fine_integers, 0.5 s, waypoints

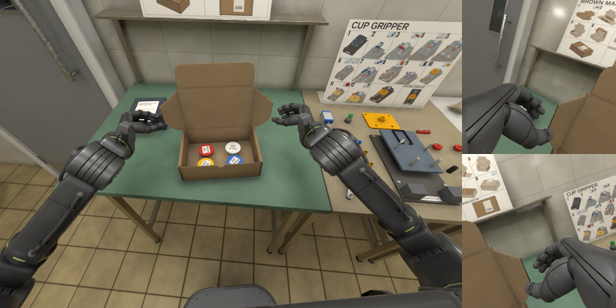R 535 -167 1018, 62 64 -45, 76 -64 15, 24, tips 13 22 105, 18 58 105, 4 59 105, -10 58 102, -23 59 92. L 535 169 1017, 62 -64 -45, -76 -64 -14, 26, tips 13 -21 105, 17 -58 106, 4 -59 105, -10 -57 102, -23 -60 92. Base. Camera 126 -6 1358, 63 -5 -77, -7 -100 0
53451,-16714,101787,-21504,-11218,-14245,2424,1296,2169,10459,1760,5761,10550,398,5945,10530,-1035,5845,10174,-2297,5903,9200,53525,16932,101674,21536,-11204,14202,2557,1304,-2069,10463,1721,-5833,10576,385,-5940,10538,-1012,-5733,10188,-2303,-5979,9211,0,0,0

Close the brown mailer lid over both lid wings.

57001,-19867,101971,-21056,-11586,-11634,3996,1268,1283,10468,1760,6544,10557,359,6526,10544,-1023,6585,10223,-2319,6765,9194,57047,20070,101817,21030,-11646,11597,3986,1276,-1275,10473,1720,-6524,10578,385,-6540,10538,-1015,-6594,10198,-2317,-6807,9217,18,9,-2
